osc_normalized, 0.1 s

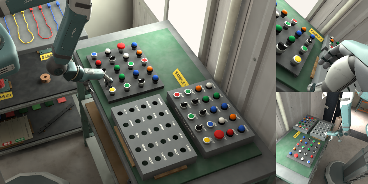R 421 -91 135, 19 -5 -98, 94 -29 20, 49, tips 15 14 124, 21 78 126, 4 79 125. Camera -113 -1072 1276, 41 56 -72, 82 -58 2

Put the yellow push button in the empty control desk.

[0.093, 0.039, 0.009, 0.008, 0.071, 0.053, 0.08, 0.000, 0.007, 0.000, 0.000, -0.008, 0.000, 0.000, 0.000, 0.000]
